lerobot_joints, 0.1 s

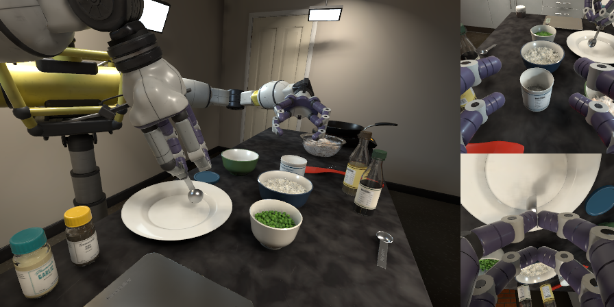R joints 102 0 -89 49 -65 79 78, 844 160 137, -1 43 -90, -88 43 21, 0, tips 30 -10 233, 29 11 233, -29 10 233, -29 -9 233. L joints 60 75 -47 80 -40 62 -153, 812 612 182, 54 -77 -34, -82 -57 1, 102, tips 29 64 234, 29 -64 235, -29 -64 234, -29 63 234. Torso joints 524. Camera 1274 -78 337, -73 60 -33, 61 79 6
{"right_j1.pos": 101.9, "right_j2.pos": 0.0, "right_j3.pos": -88.8, "right_j4.pos": 49.4, "right_j5.pos": -65.1, "right_j6.pos": 78.9, "right_j7.pos": 78.3, "right_grip.pos": 0, "right_thumb_x.pos": 29.8, "right_thumb_y.pos": -9.8, "right_thumb_z.pos": 233.4, "right_index_x.pos": 29.5, "right_index_y.pos": 10.7, "right_index_z.pos": 233.5, "right_middle_x.pos": -29.5, "right_middle_y.pos": 9.7, "right_middle_z.pos": 232.9, "right_ring_x.pos": -29.5, "right_ring_y.pos": -9.4, "right_ring_z.pos": 233.1, "left_j1.pos": 59.7, "left_j2.pos": 75.2, "left_j3.pos": -46.7, "left_j4.pos": 79.9, "left_j5.pos": -40.1, "left_j6.pos": 62.2, "left_j7.pos": -153.5, "left_grip.pos": 51, "left_thumb_x.pos": 29.5, "left_thumb_y.pos": 64.0, "left_thumb_z.pos": 234.4, "left_index_x.pos": 29.5, "left_index_y.pos": -63.7, "left_index_z.pos": 234.6, "left_middle_x.pos": -29.5, "left_middle_y.pos": -63.6, "left_middle_z.pos": 234.2, "left_ring_x.pos": -29.5, "left_ring_y.pos": 63.5, "left_ring_z.pos": 234.3, "t1.pos": 524.2}

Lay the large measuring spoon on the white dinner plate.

{"right_j1.pos": 101.3, "right_j2.pos": 0.7, "right_j3.pos": -89.2, "right_j4.pos": 51.0, "right_j5.pos": -65.7, "right_j6.pos": 77.5, "right_j7.pos": 78.7, "right_grip.pos": 0, "right_thumb_x.pos": 30.0, "right_thumb_y.pos": 10.1, "right_thumb_z.pos": 223.4, "right_index_x.pos": 29.5, "right_index_y.pos": -19.2, "right_index_z.pos": 217.5, "right_middle_x.pos": -29.5, "right_middle_y.pos": -18.1, "right_middle_z.pos": 218.0, "right_ring_x.pos": -29.5, "right_ring_y.pos": 19.3, "right_ring_z.pos": 218.2, "left_j1.pos": 59.7, "left_j2.pos": 75.2, "left_j3.pos": -46.7, "left_j4.pos": 79.9, "left_j5.pos": -40.1, "left_j6.pos": 62.2, "left_j7.pos": -153.5, "left_grip.pos": 51, "left_thumb_x.pos": 29.5, "left_thumb_y.pos": 64.0, "left_thumb_z.pos": 234.4, "left_index_x.pos": 29.5, "left_index_y.pos": -63.8, "left_index_z.pos": 234.6, "left_middle_x.pos": -29.5, "left_middle_y.pos": -63.8, "left_middle_z.pos": 234.3, "left_ring_x.pos": -29.5, "left_ring_y.pos": 63.8, "left_ring_z.pos": 234.3, "t1.pos": 524.3}
